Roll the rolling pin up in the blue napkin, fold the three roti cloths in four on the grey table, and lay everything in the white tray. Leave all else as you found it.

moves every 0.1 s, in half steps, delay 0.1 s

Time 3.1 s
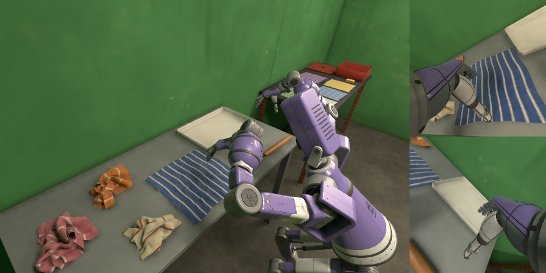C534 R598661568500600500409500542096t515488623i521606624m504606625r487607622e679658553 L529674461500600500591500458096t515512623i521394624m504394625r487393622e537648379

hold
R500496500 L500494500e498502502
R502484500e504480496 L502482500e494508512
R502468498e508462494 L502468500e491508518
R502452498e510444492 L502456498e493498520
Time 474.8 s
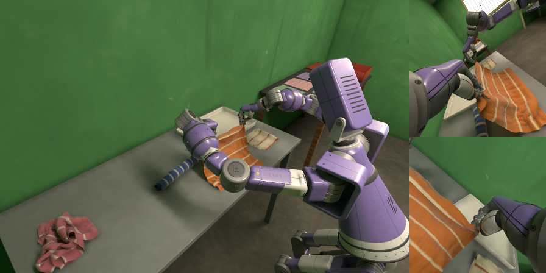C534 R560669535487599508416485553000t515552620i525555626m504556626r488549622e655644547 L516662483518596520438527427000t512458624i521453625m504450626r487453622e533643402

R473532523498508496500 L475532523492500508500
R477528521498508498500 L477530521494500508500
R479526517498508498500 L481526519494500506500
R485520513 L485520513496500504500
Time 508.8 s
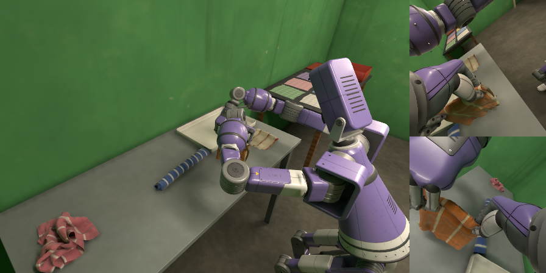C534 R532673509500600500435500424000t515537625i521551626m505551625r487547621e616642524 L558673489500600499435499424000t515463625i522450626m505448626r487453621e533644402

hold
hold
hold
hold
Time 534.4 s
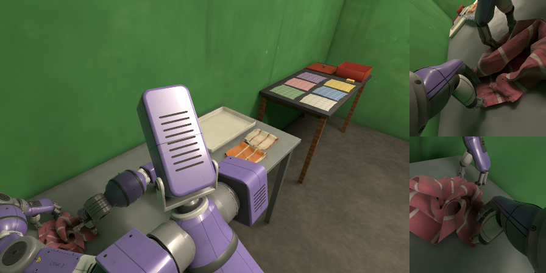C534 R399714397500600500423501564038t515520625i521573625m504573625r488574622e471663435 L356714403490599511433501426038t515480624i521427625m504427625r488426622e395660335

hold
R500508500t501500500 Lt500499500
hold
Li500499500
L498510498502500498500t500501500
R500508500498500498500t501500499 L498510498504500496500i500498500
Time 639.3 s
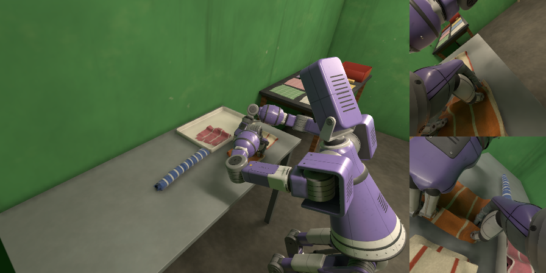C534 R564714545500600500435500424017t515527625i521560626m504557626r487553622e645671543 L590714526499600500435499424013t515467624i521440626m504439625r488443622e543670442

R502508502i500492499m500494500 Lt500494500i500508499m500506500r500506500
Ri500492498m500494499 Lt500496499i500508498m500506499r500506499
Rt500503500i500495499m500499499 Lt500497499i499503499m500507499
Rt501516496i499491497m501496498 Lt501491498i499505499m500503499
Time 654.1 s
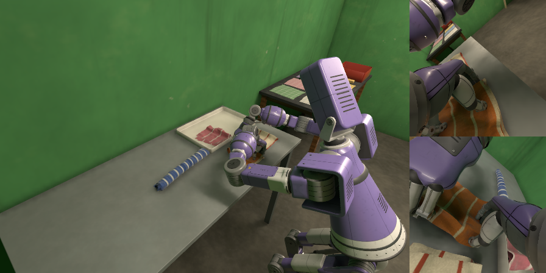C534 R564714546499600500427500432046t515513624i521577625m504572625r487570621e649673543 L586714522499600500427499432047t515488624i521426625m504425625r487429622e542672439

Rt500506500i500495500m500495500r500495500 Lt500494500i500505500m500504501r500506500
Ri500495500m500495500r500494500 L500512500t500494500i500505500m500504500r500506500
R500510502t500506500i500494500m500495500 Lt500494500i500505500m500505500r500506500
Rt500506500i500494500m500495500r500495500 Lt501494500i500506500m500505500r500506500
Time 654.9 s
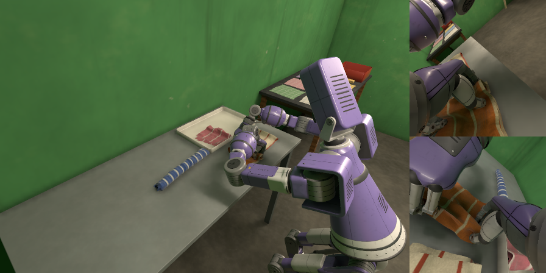C534 R564714546499600500427500432028t515521625i521568626m504560625r487557622e648673543 L586714522499600500427499432030t514482625i521438626m504435625r487442622e542672439

Rt500507500i500493500m500495500r500494500 L498512500t501492500i500506500m500504501r501507499
Rt500507500i500492499m500495500r500494500 Lt501492499i500507499m500505500r501506499
R502512502t500508500i500491499m500494500r500494500 Lt501492500i500508500m500506500r500506500
Rt499504499i500492499m500494499 L498510498t501497500i500508499m500506500r500505500
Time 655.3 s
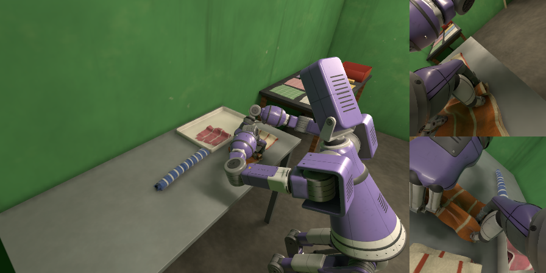C534 R564714546499600500427500432018t515525625i521561626m504554626r487550622e649673543 L586714522499600500427499432020t514477625i521443626m504441625r488448622e542671439

Ri500493499m500494499 L498512498i500508499m500505500
Ri500493499m500494499 Li499508498m500506500
R500510500i500493500m500496500 Lm500506499
R500510502t500511498i500495498m501498499 L498510498m500504500
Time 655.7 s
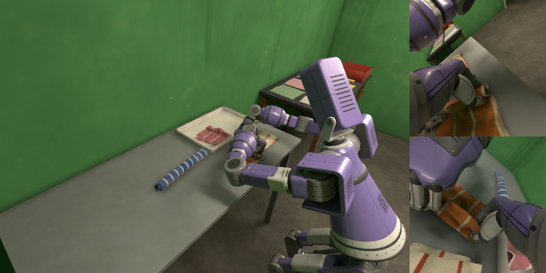C534 R564714546499600500427500432010t515526624i521555626m504549626r487547622e649673543 L586714522499600500427499432014t514477625i521450626m503446626r487452622e542672439

R502512502t502524494i499488495m501495497 Lt502484497i499506497m501503498
R502512502t503534487i498482491m501491494 L496512498t503472492i499513494m501506496
Rt503533486i498482491 Lt504462486i498519491m501509495
Ri498481491m501489494 Lt504464486
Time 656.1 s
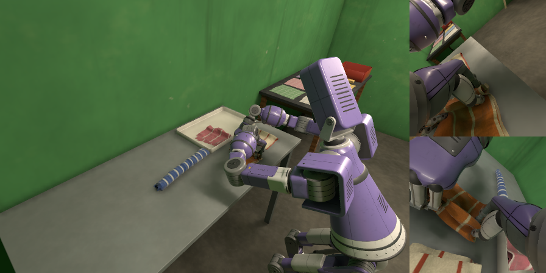C534 R564714546499600500427499432001t516534624i523552625m503548625r487547622e649673543 L586714522499600500427499432008t514473624i524453624m504449624r487452622e542672439

Rt503531487i496482492m503489495 Lt505465486m501509496
Lt506464486m501509496
Ri499481491 Li497518490m501509496
R502512502t502531486i497480491 Lt506464486
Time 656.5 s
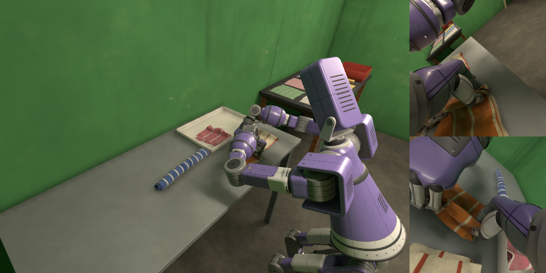C534 R564714546499600500427500432000t517535624i522551625m502548626r487547622e648673543 L586714522499600500427499432005t512472624i521453625m504450624r487451623e542672439

Lt506464486m500510496
Li497519490
Rt502531486i498480491
hold
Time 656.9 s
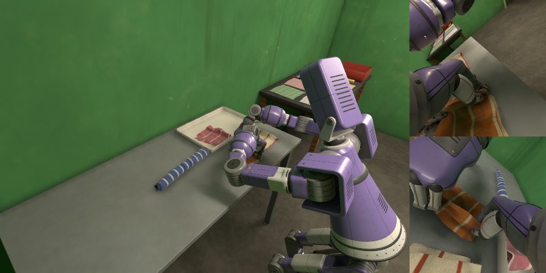C534 R564714546499600500427499432000t517535624i521551626m502547626r487547622e648673543 L586714522499600500427499432005t512471624i521452625m502451625r487451623e542672439

Ri498480490 Lt506464485
Rt502532485i498479490
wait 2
R502512502
R500510502 L498508500
R500504502 L498502500
R498496500 L496496498
R498488498 L496488498
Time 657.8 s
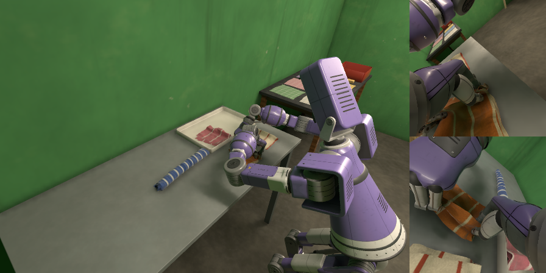C534 R564713546500600500427500432000t517536624i521551626m502547626r487547622e648673543 L586713522499600499427499432005t512471624i521452625m502451625r487452623e542671439

R496482498t502531486 L498480498500498498500
R498478498 L498476498
R496476498500498500500 L498476498500498500500m503510495
R496476498 L498478498
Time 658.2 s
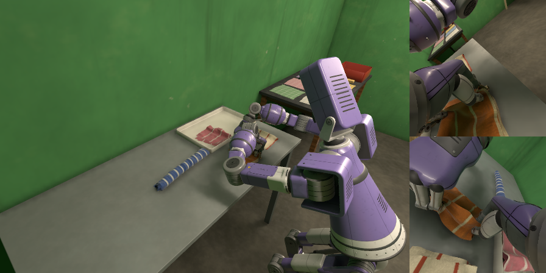C534 R563710545500600500427500432000t517537624i521551626m502546625r487547622e648671543 L586710522500600499427499431005t512471624i521452625m502450625r487452622e541670439

R496478496 L498476498
R498480496 L496478498
R498480498 L498480498500498498500
R498484498500498500500 L498486498
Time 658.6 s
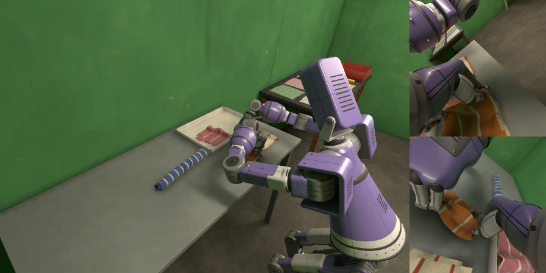C534 R563705545500600500427500431000t517537624i521552626m502546625r487547622e647670544 L585705521499600499428499431005t512471624i521452625m502450625r487452622e540668439

R498490498 L498490498
hold
L500498500
R500500500
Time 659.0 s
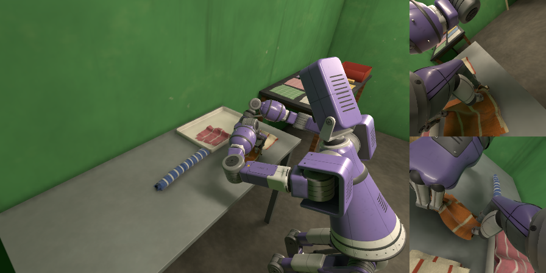C534 R562703544500600500428500431000t517537624i521552626m502546625r487547622e646669544 L585703521500600499428500430005t512471624i521452625m502450625r487452622e540667439

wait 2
R498498498 L500498500
R496494496 L498494498
R490486494 L494484498
R486478493500498498500 L490478496500498500500
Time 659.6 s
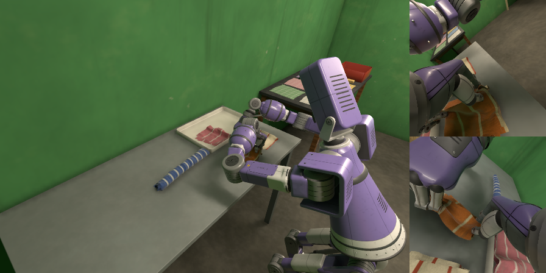C534 R562702544500600500428500431000t517537624i521552626m502546625r487547622e646668544 L585702521500600499428500430005t512470624i521452625m502450625r487452622e540667439

R484470491 L490470496
R484468489500498500500 L488468496500498500500
R482466489 L488466496500498500500
R482464491500496500500 L486464495500496500500
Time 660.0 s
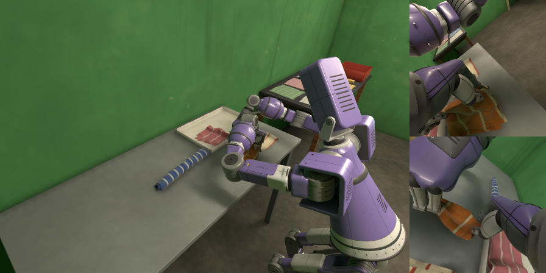C534 R559697542501600500429500430000t517537624i521552626m502546625r487547622e642666544 L583697520500600499429500430005t512470624i521452625m502450625r487452622e538664438

R482464493 L486464497
R482464493 L488464498500496500500e492474498
R484464497500498500500 L488464498
R484464497500496500500 L488464500
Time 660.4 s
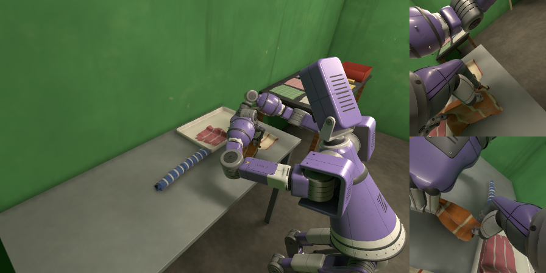C534 R555689540501600500430500428000t517537624i521552626m502546625r487547622e637662543 L580688519500600500431500428005t512470624i521452625m502450625r487452622e537660437

R484464497 L486464501500498500500
R482462497500496500500 L486462501500496500500
R484464499 L488464502
R486466501 L490468502500496500500
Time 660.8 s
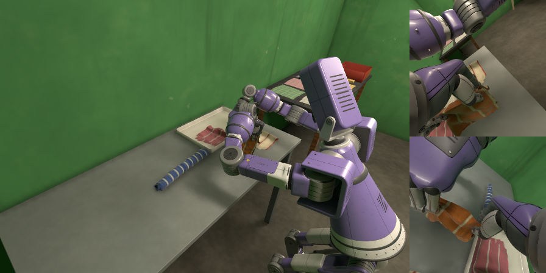C534 R552681540501600500432501427000t517537624i521552626m502546625r487547622e632658542 L577681519500600500432500427005t512470624i521452625m502450625r487452622e536655437

R490474502500498500500 L492476504
R494482502 L494482504
R496492500 L496490502
hold
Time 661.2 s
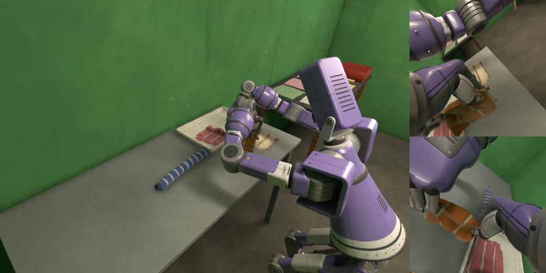C534 R550677540501600500433501426000t517537624i521552626m502546625r487547622e628654541 L575676520500600500433500426005t512470624i521452625m502450625r487452622e536653438

hold
hold
hold
hold
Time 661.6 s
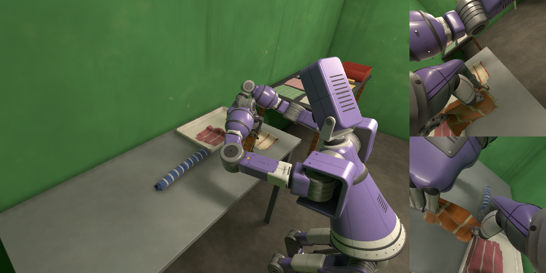C534 R550676540501600500433501426000t517537624i521552626m502546625r487547622e628653540 L575676520500600500433500426005t512470624i521452625m502450625r487452622e536652438

hold
hold
hold
hold
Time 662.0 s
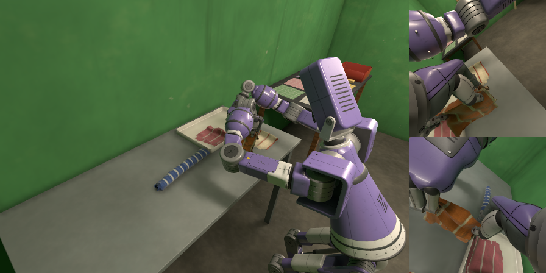C534 R550676540501600500433501426000t517537624i521552626m502546625r487547622e628653541 L575676520500600500433500426005t512470624i521452625m502450625r487452622e536652438

hold
hold
B503500500
B512498500
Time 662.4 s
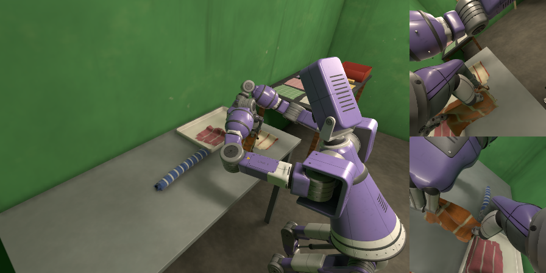C534 R550676540501600500433501426000t517537624i521552626m502546625r487547622e628653541 L575676520500600500433500426005t512470624i521452625m502450625r487452622e536652438

B525496500
B539493500
L496504506 B551491500
B559490500
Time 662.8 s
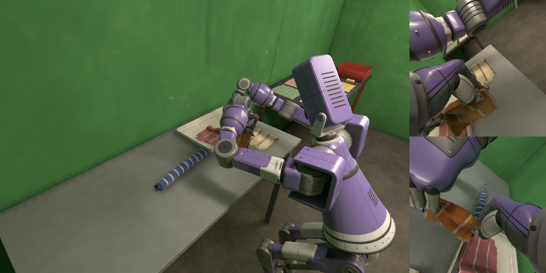C534 R542676549500600500433501426000t517537624i521552626m502546625r487547622e622653547 L568676528500600500433500426005t512470624i521452625m502450625r487452622e530652445

B563490500
R500500500 B564490500
B562490500
B556490500
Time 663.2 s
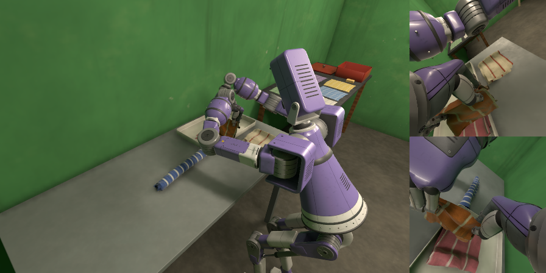C534 R527676566501600500433501426000t517537624i521552626m502546625r487547622e606653566 L553676546500600500433500426005t512470624i521452625m502450625r487452622e513652464

B547492500
B534494500
B519497500
hold
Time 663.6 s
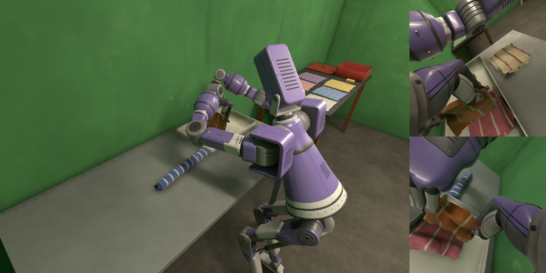C534 R514677582501600500433500426000t517537624i521552626m502546625r487547622e593653582 L539677562500600499433500426005t512470624i521452625m502450625r487452622e500652479

hold
hold
hold
hold
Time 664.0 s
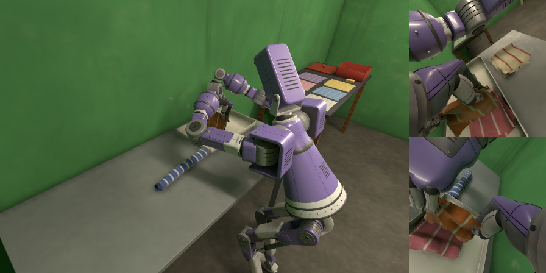C534 R514676582501600500433501426000t517537624i521552626m502546625r487547622e592653583 L539676562500600500433500426005t512470624i521452625m502450625r487452622e499652480

hold
hold
hold
hold
R498504498 L498504498
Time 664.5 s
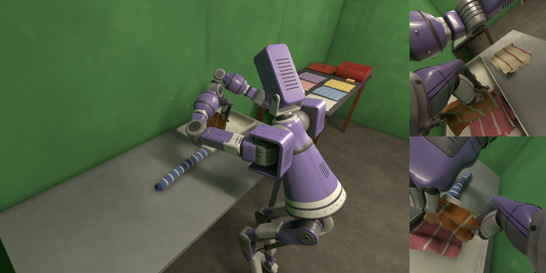C534 R513676583501600500433501426000t517537624i521552626m502546625r487547622e592653583 L539676562500600500433500426005t512470624i521452625m502450625r487452622e499652480

R496510494 L496510494
R492518488 L492520488
R489526486500500502500 L491526486
R489532486 L489530486
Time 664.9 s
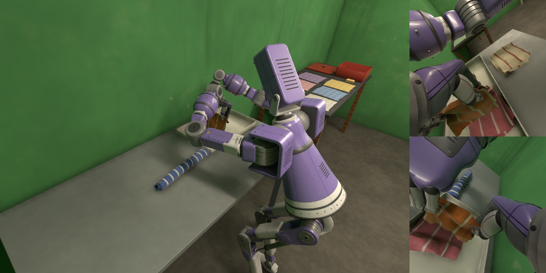C534 R513678582501600500433500426000t517537624i521552626m502546625r487547622e592654583 L538678561500600500433500426005t512470624i521452625m502450625r487452622e499654479

R490534488498500502500 L492532490498500502500
R494530494498500502500 L496532494
R500530498496498504500 L500530498496500504500
R504528504496500506500 L502530502496500504500
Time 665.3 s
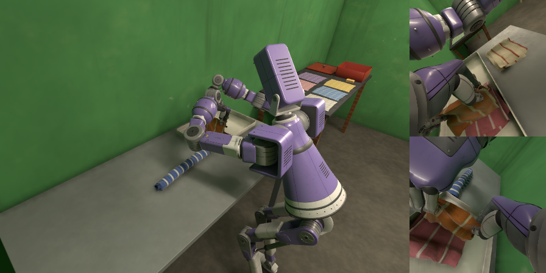C534 R511685579499600499433499426000t517537624i521552626m502546625r487547622e592659582 L537684559499600499433499426005t512470624i521452625m502450625r487452622e498657476

R508530506494500506500 L506528508494500506500
R510524512494500506500 L510526512494498506500
R513522517494500506500 L515520517494498506500
R519516523494500506500 L521518523494500506500
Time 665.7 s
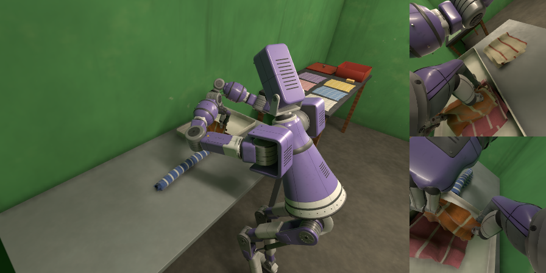C534 R512690580496600495433494426000t517537624i521552626m502546625r487547622e595663583 L537690560496600495433493426005t512470624i521452625m502450625r487452622e499659479

R525516529494500506500 L525514529494500508500
R529514533494500506500 L527514531494500508500
R529516531494500506500 L529514531494500506500
R527516531494500506500 L527516531494500506500
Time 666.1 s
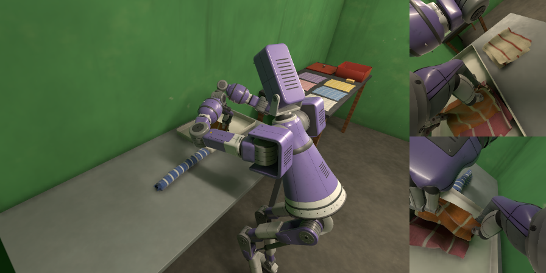C534 R515693585492599491434488426000t517537624i521552626m502546625r487547622e599666584 L541693565492599491434488426004t512470624i521452625m502450625r487452622e504658486

R525518529494500506500 L525518529496500506500
R523520529 L523520527496500504500e527494531
R523522527498500502500 L523520527498500502500
R523522525 L523520527
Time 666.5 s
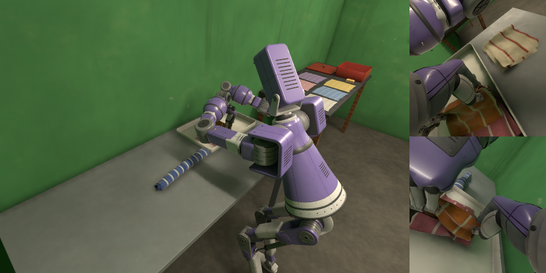C534 R521697592488598487434482427000t517537624i521552626m502546625r487547622e603668585 L547697571488598486434482427004t512470624i521452625m502450625r487452622e510657494

R523524525 L523524525e521498521
R519524525502500498500 L521526523502500500500e515490515
R517526523 L519524523504500498500e512488510
R515524519504500496500 L517524521506500496500e510494508
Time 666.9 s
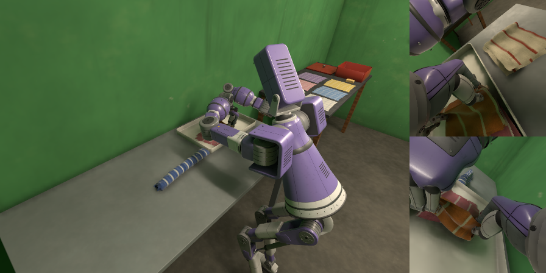C534 R526702597488598487434482427000t517537624i521552626m502546625r487547622e605669585 L551702577487598486434481427004t512470624i521452625m502450625r487452622e515656498

R517526519506500492500 L515524519506500492500e506506502
R513524517510500490500 L513524517508500492500
R511522514510500490500 L510524512510500490500
R508518508510500490500 L508520508512500490500
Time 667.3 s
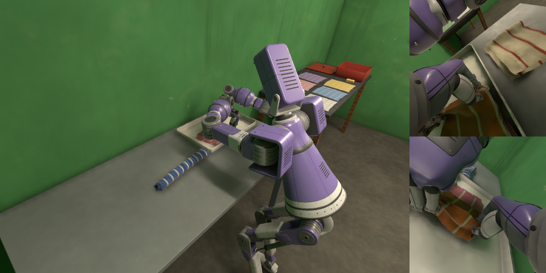C534 R529707601492599491434488426000t517537624i521552626m502546625r487547622e606669585 L555707581492599490434487426004t512470624i521452625m502450626r487452622e516657500

R506516506510500490500 L506516506510498490500
R504512504508500492500 L506512504508500492500
R502508504506500496500 L502508504506500494500e494500496
R500506502
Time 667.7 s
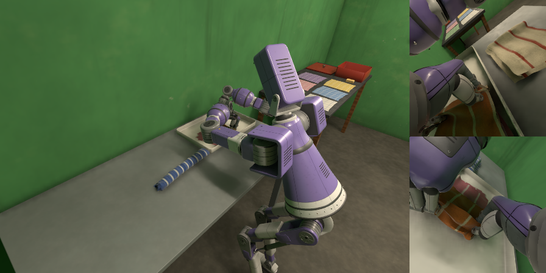C534 R530710603498600498433497426000t517537624i521552626m502546625r487547622e606669585 L556710582498600498433497426004t512470624i521452625m502450626r487452622e516662498

hold
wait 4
R500502500 L500502500
R500504500 L500504500
L500506500
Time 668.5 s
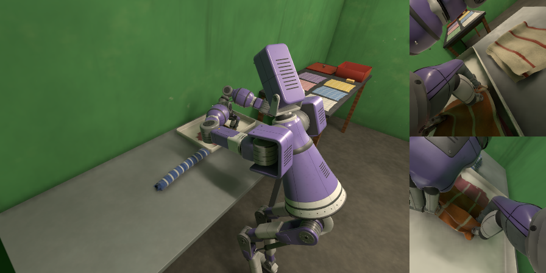C534 R531711603499600499433498426000t517537624i521552626m502546625r487547622e606669585 L556711583499600499433499426004t512470624i521452625m502450626r487452622e515661497

L500506500
R500504500 L500506500
L500506500
hold
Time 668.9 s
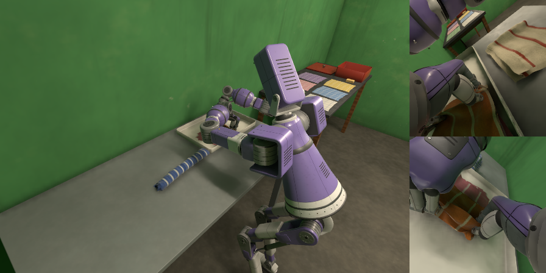C534 R531711603499600499433498426000t517537624i521552626m502546625r487547622e606669585 L556712583499600499433499426004t512470624i521452625m502450626r487452622e515661497

hold
hold
R502504504t501526489i499482492m502494496r500502500 Lt506468488i498516492m503507495r500499499
R504504506t500517495i500490496m502499498r500504500 Lt504477495i499506497m502502498r500497499
R508502510t498501500i501504500m501509500r499513501 Lt503493499i500489501m501492499r501494498
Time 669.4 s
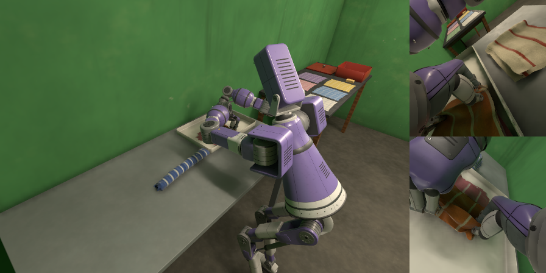C534 R531711603499600499433498426000t517537624i520552626m502546625r487547622e606669585 L556712583499600499433499426005t512470624i521451625m503450625r487452622e515661497

R510500512t498497501i501504500m501510500r500509500 Lt502495500i500492501m500494500r500494500
R510500510i500508500m501510500r501507499 Lt503497499i500491499m501492499r501490500
R506500506i499505498m501506500r501502499 L502502502i500494499m501495500r500491501
R504500504t499496500i500505499m500505500r500504500 Lt502502499i499492498m501492499r500492500
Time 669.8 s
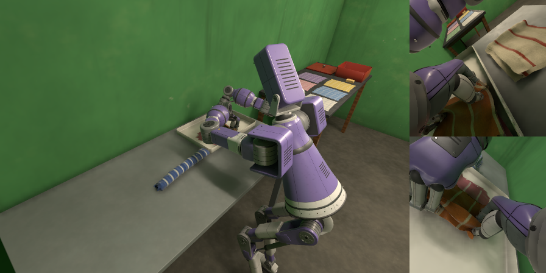C534 R532712605498600499433498426006t515536625i521557626m504557625r487557622e606669585 L556712583499600499433499426011t514467625i521441626m504442625r488443621e515661497

R504500504t500497500i500502500m500501500 Lt501502499i500496499m500497500r500497500
R504500504t500494499i500503500m500504500r500505500 L502500502t501507500i500495501m500495501r500495500
R504500504t500497500m500502500r500503500 L504500504t501507500i500499501m499498501r500497500
R504500504t500495500i500504500m500506500r500506500 L504500504t501513500i500494501m500493500r500492500
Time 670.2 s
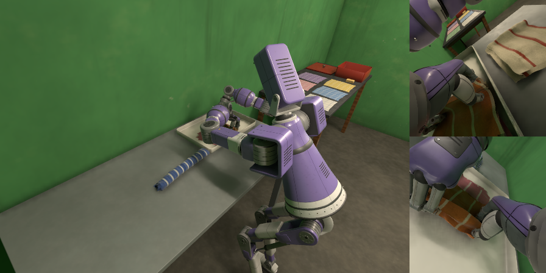C534 R533712606498600499433498426014t515532625i521562626m504561625r487562622e607669586 L557712583499600499433498425020t516469624i521434625m504435625r488436622e515661498

R504500504t500498500i500503500m500503500r500503500 L504500504t500507500i500499500m500499500r500498500
R504500504t500494500i500506500m500506500r500506500 L504500504t500510500i500495500m500494500r500494500
R504500504t500498500i500503500m500502500r500502500 L506500506t499506500i500498500m500498500r500498500
R504500504t500494500i500505500m500505500r500505500 Lt499506500i500492500m500492500r500492500
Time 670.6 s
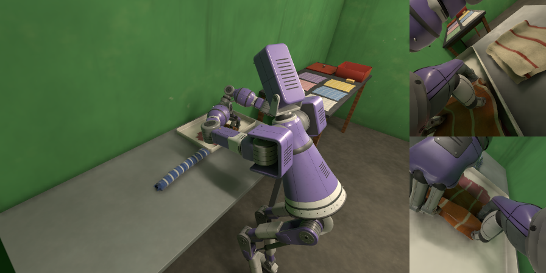C534 R534712607498600499433498426024t515528624i521567625m504567625r487567622e607669586 L557712584499600499433499425034t516480624i521430625m504431625r488430622e516661498

R504502504t500499500i500501500m500501500r500501500 L504500504t499499501i500497500m500497500r500497500
R504500504t500494500i500505500m500506500r500506500 L504500504t500502501i500493500m500493500r500493500
R504500504t500499500i500502500m500502500r500502500 L504500504t500499501i500499500m500498500r500499500
R504500504t500494500i500505500m500506500r500506500 L504500504t500505500i500494500m500494500r500494500
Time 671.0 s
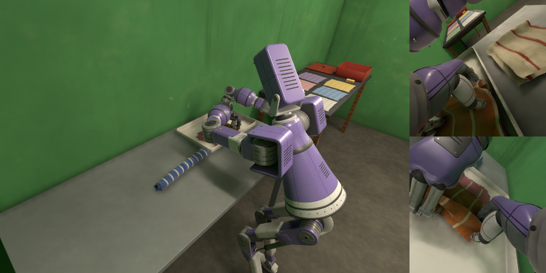C534 R535712608499600499433498426032t515523624i521571625m504571625r487571622e607669586 L558712585499600499433499425045t515484624i521424626m504424625r488424622e517661499

R504500504t500499500i500501500m500501500r500501500 L504502504t500501500i500499500m500499500r500499500
R504500504t500494500i500505500m500505500r500505500 L504502504t500507499i500494500m500495500r500494500
R504500504t500491500i500509500m500508500r500508500 L504500504t500507500m500496500
Rm500508500r500508500 L504500504i500496500m500496500r500496500
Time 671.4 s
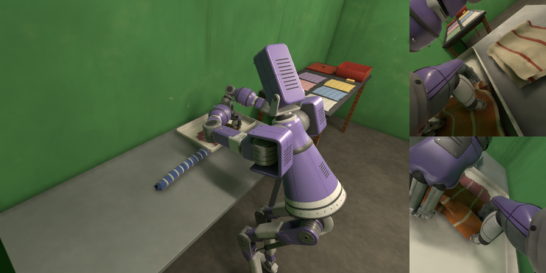C534 R536712609498600499433498426041t515519624i521575625m504575625r487576622e608668586 L559713586499600499433498425053t515487625i521420626m504420625r488419622e518662500

R500500502i500505500 Lt500504500
hold
hold
hold
